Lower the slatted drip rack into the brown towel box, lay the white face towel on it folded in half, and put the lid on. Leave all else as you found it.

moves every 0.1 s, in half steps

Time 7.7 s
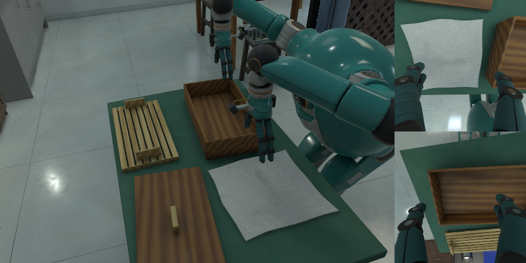C538 R519636523500600500522500402126t500425646i512574647m488574647e526592596 L535640419499600500478500598126t500575645i512426647m488426647e593596373

hold
B505501500
B517503500
B529506500
B533507500
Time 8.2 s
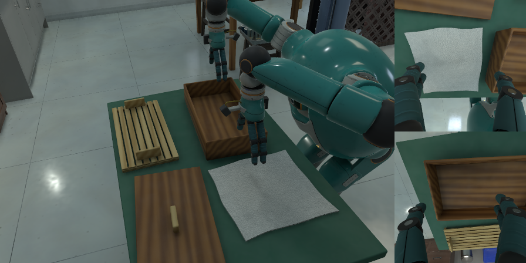C538 R511636519499600500522500402126t500425646i512574647m488574647e520592593 L528640416499600500478500598126t500575645i512426647m488426647e587596371

B524505500
hold
hold
hold
hold
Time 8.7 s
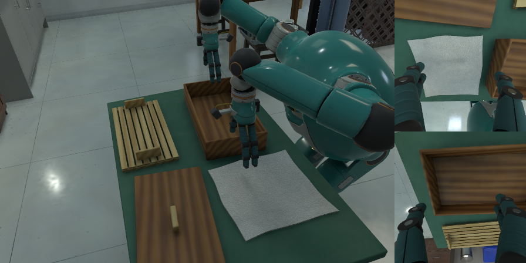C538 R508636518499600500522500402126t500425646i512574647m488574647e514592591 L524640414499600500479500598126t500575645i512426647m488426647e582596368

hold
hold
hold
hold
hold
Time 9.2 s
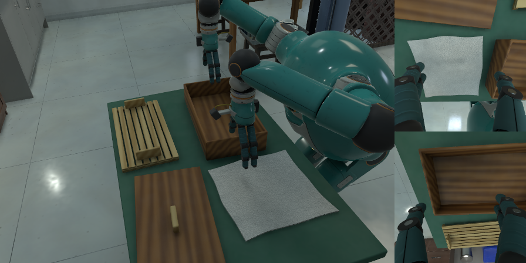C538 R507636517500600500522500402126t500425646i512574647m488574647e514592591 L524640414499600500478500598126t500575645i512426647m488426647e582596368

R474504501502490500500t500506500i500495500m500495500 L476502511500488500500t500495500i500505500m500505500
R447506502502480500500t500510500 L451504521502478500500
R433510502504474499500t500504500i500496500m500496500 L438506526502470500500t500495500i500505500m500505500
R435508502504470501500t500503500i500496500m500496500 L440504525502464500500t500496500i500504500m500504500
R441508501506468501500i500496500m500496500 L445504522502462502500t500496500i500504500m500504500
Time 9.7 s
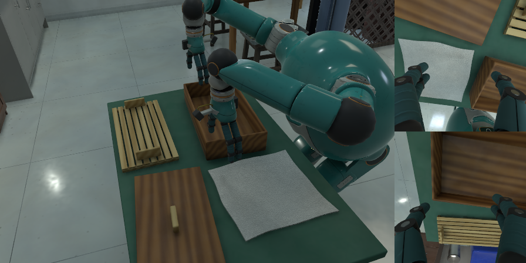C538 R493638518500600502542502409116t500433646i512567647m488567647e511595588 L511641420500600501455499589117t500568646i512434647m488434647e571595373

R445506500506468501500t500502500 L449504522504464501500i500503500m500503500
R449506499504470499500t500502501i500498501m500498501e488506480 L451502521504464501500t500499500
R449506499504470499500t500513502i500491502m500491502e490504481 L453502521502462502500t500489503i500509502m500509502
R451506501504468501500t500502500i500498500m500498500e490504481 L455502519502462502500t500498500i500502500m500502500
R455506500504468501500t500509501i500492501m500492501 L459504518502464502500t500490501i500508501m500508501
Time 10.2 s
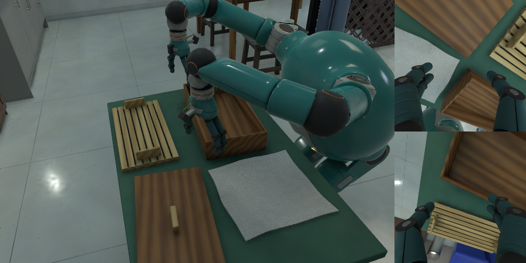C538 R479640518499600507566506425102t500440647i512560648m488560648e508597582 L498642425498600504427496569104t500561647i512440648m488440648e560594379

R455504500504468501500t500498499i500502499m500502499 L459502518502464502500t500505498i500496499m500496499
R456506502504468501500t500494498i500504498m500504498 L459502518502464502500e474492525
R455506500504468501500i500506498m500506498 L459502518504462501500
R455506500506468501500 L459502518504462499500
R457506500506468501500 L460504515502464500500
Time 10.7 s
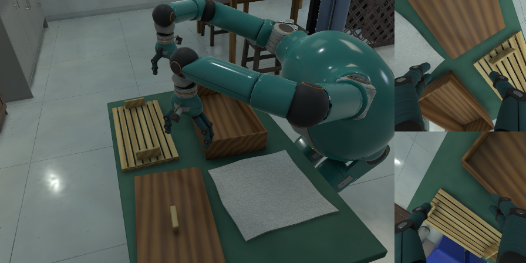C538 R467641518496599511585509449111t500435645i512564646m488564646e505599576 L487642430496600506408494540112t500565645i512437647m488437647e553593386

R458506502504470499500 L460504515502464502500
R456506502504470499500 L459504518502462502500
R455508500504468501500 L457506518502462502500
R455510500504468501500 L457508518504464501500
R453512500504468501500 L457508518504464501500
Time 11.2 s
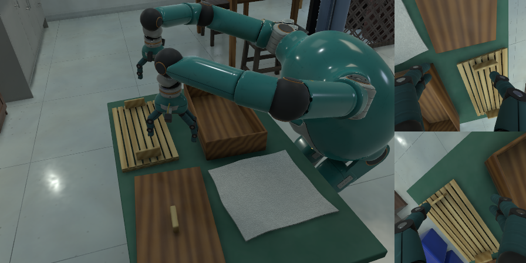C538 R455643518493599513597509476112t500435645i512564646m488564646e503602570 L475644435493599508400493506112t500565645i512436647m488436647e545594394

R453514500506468501500 L457512520502464500500
R451518501506468501500 L455516521502464500500
R449524501504468501500e493508473 L451520521502462502500
R447530500504468499500e494510469 L449524522502462502500
R445534500504470501500 L447532524502466502500
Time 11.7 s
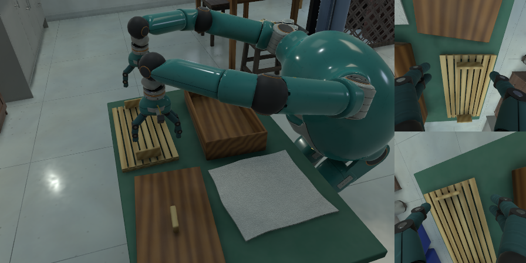C538 R441649518490598515599510505112t500435645i512564646m488564646e501604562 L462649441491599507404493472112t500565645i512436647m488436647e537597405

R445540502504474501500 L447540522502468502500
R454538502502482502500 L455538519502480502500
R464534501 L466534514500490500500
R480520500 L481518508
R494508499500498500500 L494508503
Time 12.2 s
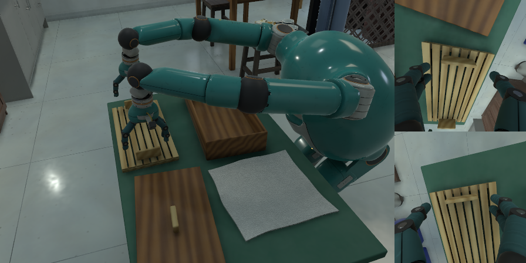C538 R432657518488598515598510516112t500435645i512564646m488564646e499610554 L453657444490599507409494459112t500565645i512436647m488436647e530604416

R500500500 L500500500500500502500
hold
hold
R500522498500502502500t500506500i500495500m500495500 L500520498t500494500i500503500m500503500
R499544496t500514500i500487500m500487500 L500540498t500486500i500511500m500511500
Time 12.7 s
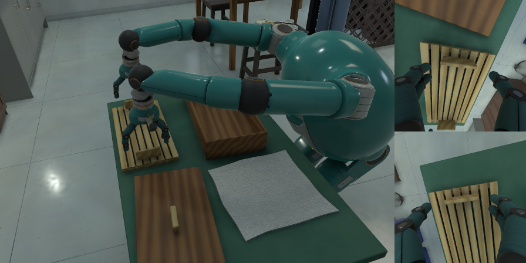C538 R432660518487598515598510516106t500438645i512561646m488561646e499611554 L453660444489599507409493459107t500562645i512438647m488438647e530604415

R499552496t500512500i500487500m500487500 L500548498
R499542496t500508500i500487500m500487500 L500542500i500511500m500511500
R500526500t500504500i500487500m500487500 L502526500t500496500i500511500m500511500
Rt500504500i500494500m500494500 Lt500497500i500511500m500511500
Rt500506500i500499500m500495500 Lt500495500i500509500m500509500
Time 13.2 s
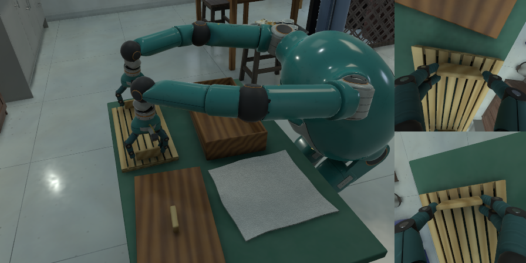C538 R432668518487598515598510516077t500450645i512545646m488544646e498615555 L453667444489599507409493459078t500550646i512454647m488456647e529608413

Rt500508500i500501500m500496500 Lt500493500i500498500m500504500
R500500500t500503500i500494500m500495500 Lt500499500i500500499m500500499
Rt500515500i500483499m500486499 Lt500492500i500511499m500508499
Rt500527496i500472496m500478496 Lt500479498i500523497m500518497
Rt500531495i500471496m500479496 L500500500t500468494i500529495m500525495
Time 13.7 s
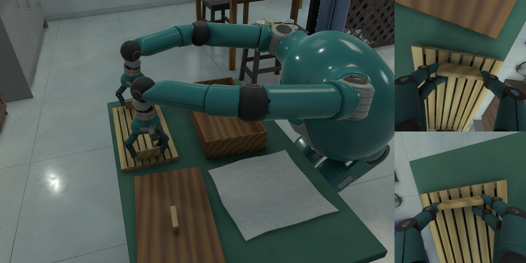C538 R432668518487598515598510516063t500455646i512545646m488525644e498615555 L453667444489599507409493459066t500545646i512454646m488470645e529608413

Rt500531494i500467494m500483496 Lt500471495m500518497
Rt500525496i500471496m500495499 Lt500471494i500532495m500512497
Rt500516498i500475497m500504502 Lt500481497i500528497m500501501
Rt500510499i500479498m500511503 Lt500489499i500523499m500493503
Rt500506500i500482499m500511503 Lt500493499i500520499m500489503
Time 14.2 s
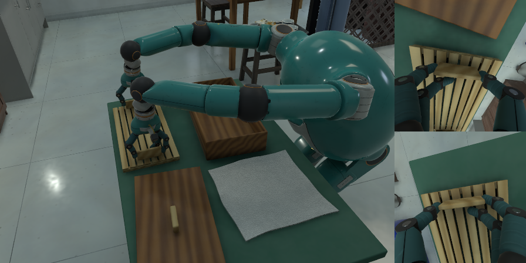C538 R432668518488598515598510516062t500456645i512547647m488523645e498615555 L453667444490599507409494459060t500543645i512452646m488479644e529608413

Rt500504500i500484499m500509502 Lt500495500i500518500m500490502
R502486500t500503500i500486500m500508501 L502486502t500497500i500515500m500491501e502484502
R511462502t500504500m500504501 L509460502t500497500i500513500m500493501
R521432504t500509500i500483499m500499500e508460519 L521432504t500495500i500514500m500497501
R534412506t500516499i500480498m500494499e511450526 L534412506t500490500i500517499m500502500
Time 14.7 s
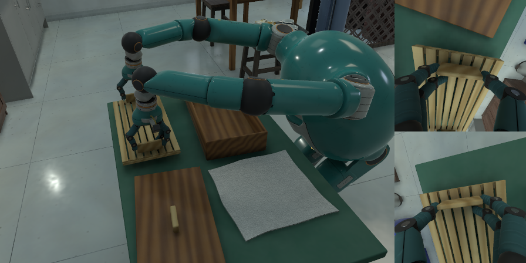C538 R435658518487598515598511516067t500453646i512545647m488530646e499611557 L456657445489599507409493459068t500547645i512455647m488469646e531603412

R550410507t500521498i500476497m500490498e513450538 L548410507t500484499i500521498m500507499
R569422512500502500500m500493498e519456558 L565422510500502500500t500479498i500523497m500509498
R586438517t500517498i500479497m500498499 L578438514500504500500t500481498
R599462520500504498500t500513499i500481498m500503501 L591460518500504498500t500484498i500520498m500502500
R607482519500504498500t500510499i500483498m500505501 L597480517502504498500t500488499i500518499m500497501
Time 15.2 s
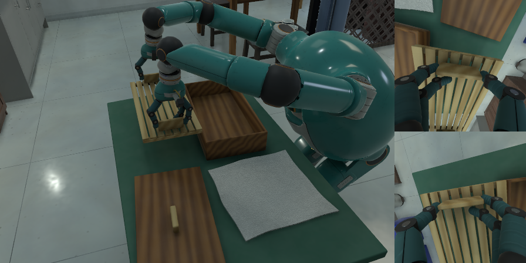C538 R457642523487598515598511514063t500455646i512546647m488524645e504601573 L476641448489599507408492462062t500545645i512454647m488477645e542590402

R609494519500504498500t500508499i500484498m500505501e524490567 L599492516502504498500t500491499i500516499m500495501
R609498519500504498500t500507500i500485499m500504501e528488562 L599498518500506498500t500494500i500515499m500494501
R611500520500504498500t500508500i500485499e529488558 L599500520500506498500t500495500i500514499m500495501
R610500520500504498500t500510499i500482498m500501500 L597500519502504498500t500494500i500515499
R605500517500504498500t500513499i500481498m500498499 L597500517502504498500t500489499i500519498m500501499
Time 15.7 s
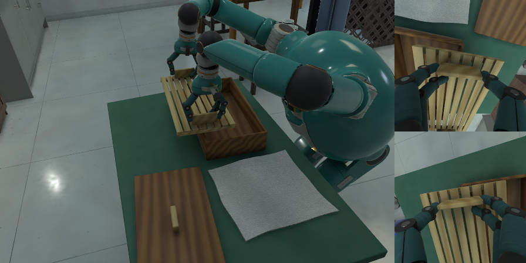C538 R486642528487598516599512510066t500453645i512545647m488528646e511598589 L503641453489599508407493465067t500546646i512454647m488470646e554586390

R597504517500504498500t500514499i500480498m500497499 L590504516t500485499i500521498m500505499e536486477
R586508515i500482498 L582508515t500484498i500522497
R572512513t500513499m500499500 L570512514500502498500i500521497
R557514510 L557514510t500487499i500519498m500501500
R538512505t500511500i500484499m500502501e508496509 L538510507t500490499i500517498m500498500
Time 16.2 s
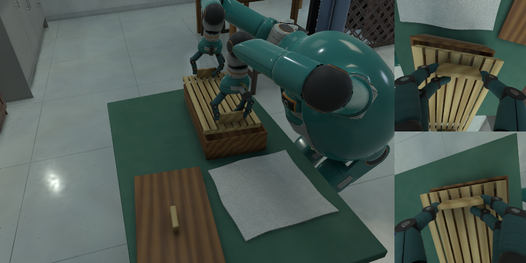C538 R506645532487598516599511509064t500454645i512545647m488526645e515597597 L522644456489599508406493467064t500545645i512454647m488475645e561584385

R518506501t500510500e505494503 L517504503t500493500i500516499m500496501e501508494
Rt500509500i500485499 Lt500494500i500514499m500495501
Ri500484499m500501500 Lt500494500
Rt500510499i500482498 L500500500t500491500i500517499m500499500
Rt500511499m500500499 Lt500488499i500519498m500503499
Rt500512499i500481498m500499499 Lt500485499i500520498m500505499
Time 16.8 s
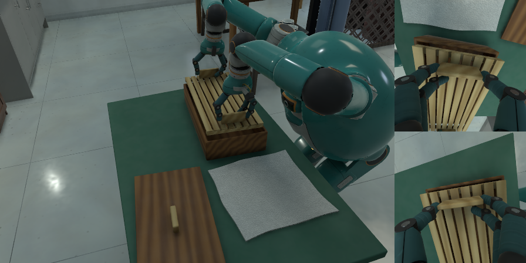C538 R507645532488598516599511509065t500454645i512545647m488528645e516597597 L523644456490599508406493467066t500546645i512455647m488472646e561585385

R500500500i500482498m500499500 L500500502i500520498
Ri500483498 Lt500486499i500519498
Lt500488499i500518498m500499500
Lt500489499i500516498m500498500
Rt500510500i500483499m500501500 Lt500490500i500515499m500497501
L502500500t500492500
R504502499502500498500 L504504501502500498500m500498500
R506506499i500482498 L506510501t500490499i500518498m500500499
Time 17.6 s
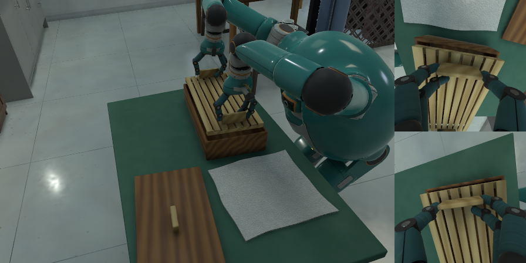C538 R507645532489598516599510509065t500454646i512545647m488528646e516597597 L523644457491599508406494466066t500546646i512454647m488472646e561585384

R504518499t500512499i500481498m500499500 L506520501t500488499i500519498m500502499
R502532500t500514499i500480498m500498500 L502530502t500486499i500520498m500503500
R500548500 L500546502m500502500
R500558500t500513499i500482498 L500558502i500518499
R502562500t500512499 L502564502t500488499i500517499m500499500
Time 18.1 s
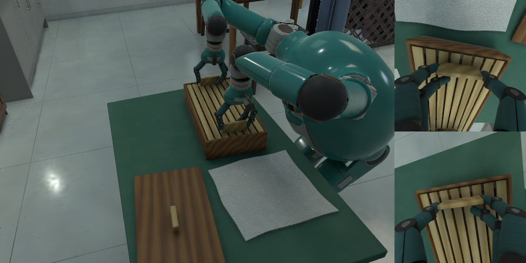C538 R507656532489598517599510509064t500454646i512545647m488526645e514601597 L524655457491599508406494466065t500546646i512455647m488474645e559589384

R502558500t500511499i500483498m500501500 L502560502t500489499i500516499m500498500e486516501
R502548500t500509499i500484498m500502500 L502548500t500490499
R502534500i500485499m500503500 L502532500
R500516498t500508500 L502518500t500488499i500517498
R500504498t500509500i500485499 Lt500487499i500517498m500501500
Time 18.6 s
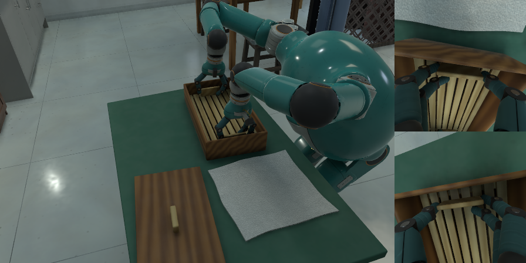C538 R508666532489598517599510509066t500453645i512545647m488529646e513606597 L524666457491599508406494466066t500547645i512455647m488472645e556592384

Rt500510500
Rt500513500i500482499m500498500 Li500516499
R500504500t500510500i500486499 L500504500t500490500i500512500
Rt500503500i500495500m500499500 Lt500497500i500504500
Rt500499500i500501500m500502500 Lt500501500i500499500m500499500
Rt500498500i500502500m500504500 Lt500502500i500498500m500497500
Rt500497500i500503500m500505500 Lt500503500i500497500m500495500
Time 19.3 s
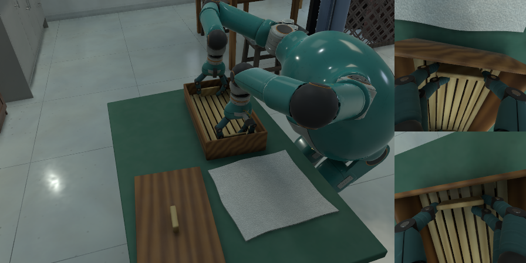C538 R508667532489598516599510509069t500452645i512547646m488529646e513606597 L524666457491599508406494466069t500549645i512454647m488472645e556592384

Rt500496500i500504500m500506500 Lt500504500i500496500m500495500
Rt500489500i500511500m500521501 Lt500511500i500489500m500479501
Rt500491500i500509500m500523501 Lt500509500i500491500m500476501
Rt500496500i500504500 Lt500504500i500495499
Rm500512500 Li500499500m500490500
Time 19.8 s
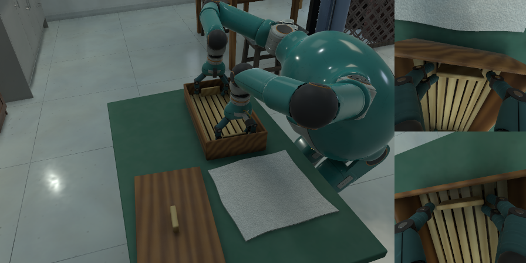C538 R508667532489598516599510509094t500442646i512556647m488551647e513606597 L524666457491599508406494467095t500558645i512444647m488448647e556592384

Rm500508499
Rm500507499 Lt500499500m500498500
hold
Rm500503500
hold
Rm500500501
hold
Rm500499500
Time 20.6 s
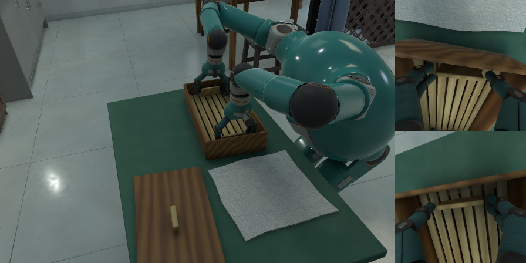C538 R508667532489598516599509509096t500443646i512556647m488557646e513606597 L524666457491599508406494467096t500557645i512444647m488444647e556592384

Rm500498500
hold
Rm500497500
hold
Rm500497500
L498498500
Rm500497501
L500500500
hold
R498482500t500508500i500492500m500491500 L500486500t500491500i500508500m500508500
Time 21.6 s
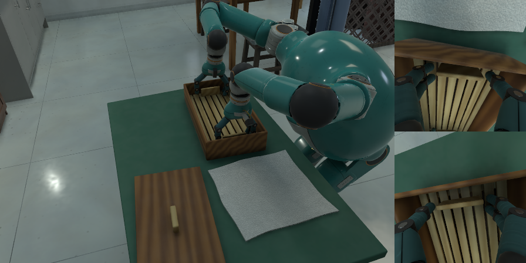C538 R508666532489598516599509509095t500443646i512556647m488555647e513606597 L524666457491599508406494467095t500557645i512444647m488445647e556592384

R498448500t500512500i500488500m500488500e510472500 L498458500t500488500i500511500m500511500
R502420491i500488500m500489500e508460490 L499434496t500489500i500511500m500511500
R507408474t500506500i500488500m500488500e499456474 L502420489i500511500m500512500
R513426447t500504500i500488500m500488500 L509430472t500496500i500512500m500512500
R520462419500498498500t500505500i500488500m500488500 L517454448t500496500i500512500m500512500
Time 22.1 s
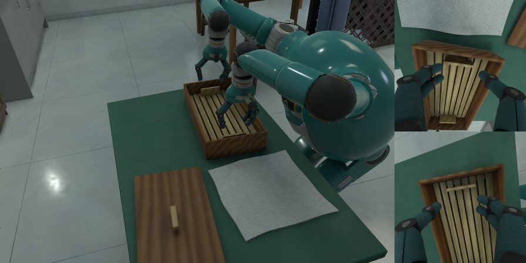C538 R510647524489598516599510509064t500456646i512537647m488537647e513597592 L525649453491599508406494467065t500544645i512462647m488463647e563587382

R526488400497496496500t500507500i500488500m500488500 L523478429500500498500t500494500i500512500m500512500
R529498393497494494500t500511500i500495500m500495500 L528492422497500496500t500489500i500505500m500505500
R529500393495494495500t500512500i500495500m500495500e475488397 L530498419497502494500t500488500i500506500m500505500
R527500395493492495500t500502499m500497499e484490401 L530500419497502494500t500498500i500503499m500503499
R527500395493490495500t500511497i500488497m500488497e490492404 L528502418497500494500t500489497i500513497m500513497
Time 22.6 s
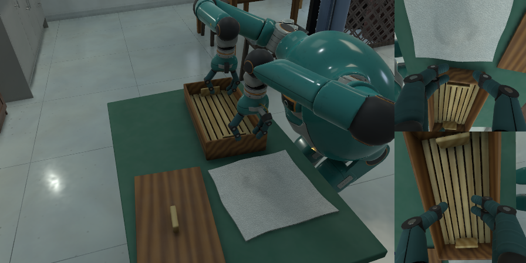C538 R517647496493599512599506515043t500467645i512527647m488527646e504594564 L533647431494600507406497467044t500533645i512472646m488472646e581593370

R527502395493490493500t500503500i500498500m500498500 L528502418495500495500t500498500i500502500m500502500
R527500395493490493500t500513497i500493498m500493498 L528500420495502497500t500487497i500508498m500508498
R527500395491490494500t500500501i500505501m500505501 L528498420495502497500t500500501i500496501m500495501
R527500395491490496500i500504501e512504410 L528500420495502495500
R527500395493492495500e520498411 L528500420495502495500
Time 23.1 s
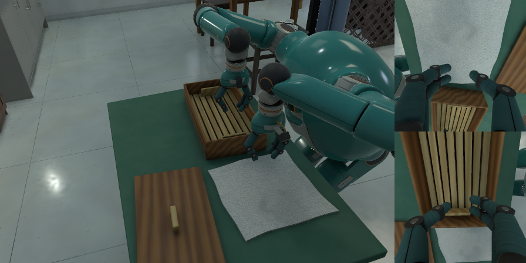C538 R525647467497600506597501524035t500473645i512526646m488526646e505595538 L540647409498600504405500469035t500527645i512474646m488474646e599600364

R528502397493492495500 L528504420495502495500t500502501
R528504397493492495500 L526512422
R526514400495492495500 L525524426497500496500
R525528406495494495500e534518420 L524536432497500496500
R522544421495496497500 L520544443
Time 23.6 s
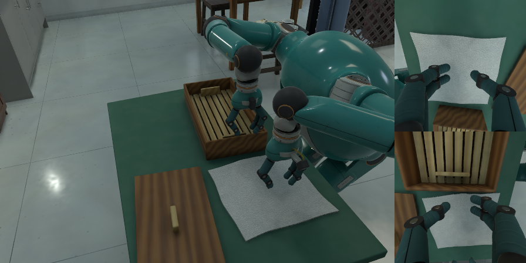C538 R532650443502600502596497529037t500473645i512527647m488527646e513598514 L547652391502600502405502469038t500528646i512473646m488473646e614606363

R515552440 L514546457498500498500e531518500
R510552457 L511542470e522516500
R508548468 L508538478
R507532480 L508526486
R502516491 L503512493
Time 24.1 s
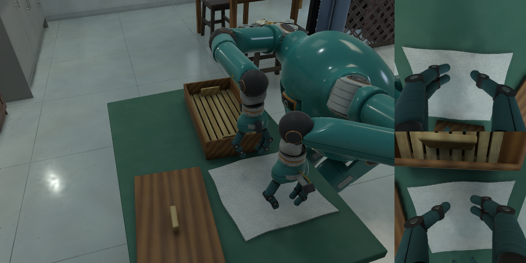C538 R535662431503600501595497530037t500473645i512527647m488527646e518605504 L550663383502600501405503469038t500528646i512473646m488473646e620609363

hold
hold
hold
R500522502 L502520502
R502542502498498502500 L504538501500500502500
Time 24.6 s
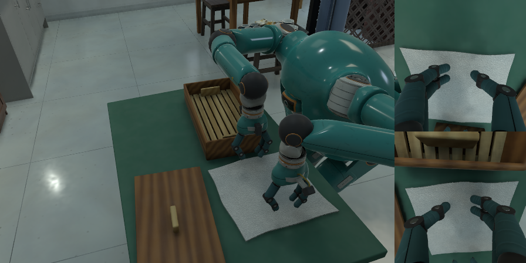C538 R535664432502600501595498530037t500473645i512527647m488527646e517606504 L550664383502600501405502469038t500528646i512473646m488473646e621609363

R502548502 L504546501
R500544500 L502542500
R500538500 L500534500
R500528500 L500524500
R500514500 L500514500
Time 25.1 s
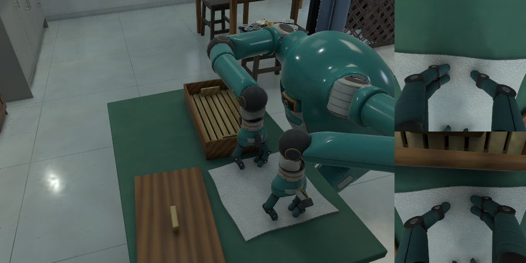C538 R535675432501600500595499531037t500472645i512527646m488527646e516612504 L550674383501600501405502469038t500528645i512473646m488473646e622609363

hold
Rt500499501
R500506500
Rt500503501i500497501m500497501 Lt500496500i500504500m500504500
Rt500505500i500496500m500496500 Lt500495500
R498504502t500506500i500495500m500496500 L502504498i500505500m500504500
Rt500502499i500495500m500495500 L502504498500500498500t500499500i500505500m500505500
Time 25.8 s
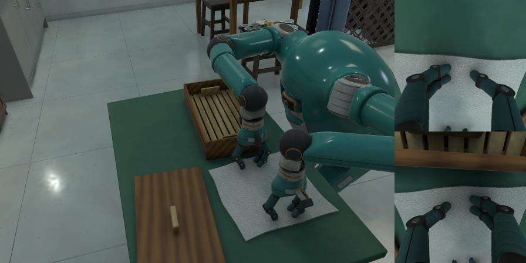C538 R535674432501600500595499531034t500474646i512525647m488525647e516612504 L550674383501600501405501469035t500527646i512475647m488475646e622609363

Ri500495500m500495500 Li500505500m500505500
Ri500494500m500495500 Li500505500m500505500
Rm500494500 Li500505500m500505500
Ri500494499m500494499 Lt500499500i500506500m500505500
Rt500501500i500493499m500493499 Li500506500m500505500
Rt500500501m500493499 L500504498i500507500m500506500
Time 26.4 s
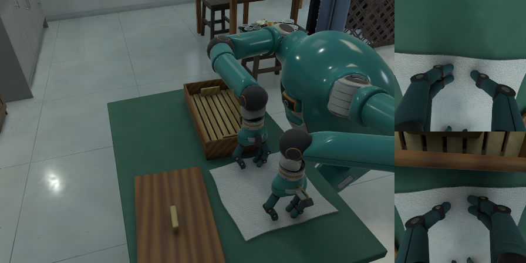C538 R536674432502600500595498531030t500474645i512521647m488522647e516612504 L550674383501600500405501470030t500528646i512480648m488481647e622609363

Ri500494499 Li500507499m500506500
Ri500494500m500494500 Li500505499m500506500
Ri500494500m500494500 Li500503498m500507499
Rt500500499m500498499 Li500502499m500507499
Ri500493499 Lm500507499
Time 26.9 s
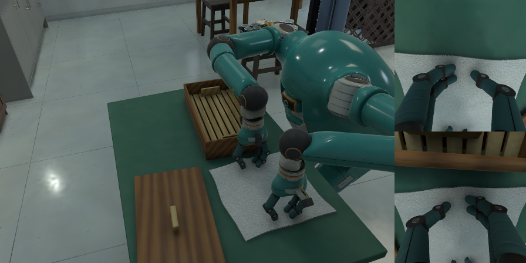C538 R536674432502600500595498531027t500473646i512517648m488519648e516612504 L550674383501600500405501470025t500528646i512484647m488488647e622609363

Ri500495499 Lm500507499
Rt500513496i500489495m500488496 Lm500507499
Rt500525491i500480491m500480492 Lm500507499
Rt500531486i500474488m500475489 Lm500507499
Rt500522489m500481492 Lt500487496i500509497m500511495
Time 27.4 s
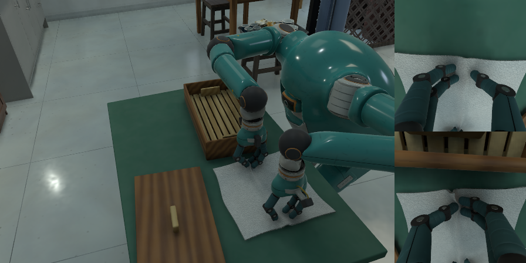C538 R535675432502600500595499531000t500489641i512505643m488506642e516612504 L550674383502600501405502470023t500528646i512484647m488491648e622609363

Ri500483493 Lt500475491i500518493m500519490
Rt500519490i500483492m500484493 Lt500468485i500524489m500525486
Lt500476488i500519491
Ri500483491m500484492 Li500513494m500519490
R498496498t500520489i500482491 L500496500m500519490
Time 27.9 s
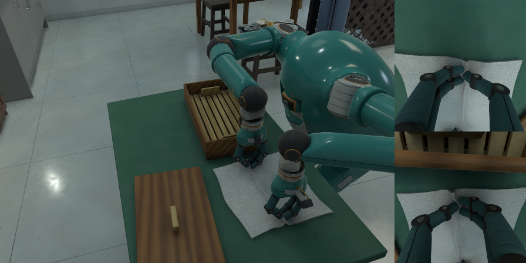C538 R535675432501600500595499531000t500488641i512504644m488505643e516612504 L550675383502600501405502469000t500513642i512499642m488501644e621609363

R494474499e504478501 L494474499500500502500t500479490i500513494
R488446500499502504500 L486446499499502504500t500478489m500519489
R484420501498504511500t500521489m500484492 L477422498498504511500m500520489
R482406501497506517500 L471406499495506517500i500514493e494502499
R484398501494508521500 L469398498494508521500t500477488e494502499
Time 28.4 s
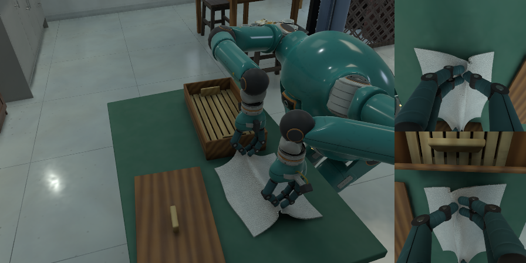C538 R532659432494600499596506528000t500488642i512504644m488505643e518602506 L546659382494600499404494472000t500513643i512500643m488501645e621609363

R484394501492508524500 L467394498492508524500m500521488e489498498
R482394503493510526500m500483492 L467394498492508524500i500514492e486490499
R481396506494508523500 L465394500494508523500t500476487e480482500
R475398517495506519500i500482491 L464398515495506517500m500521487
R468408534498504513500t500522488 L459406534496504513500
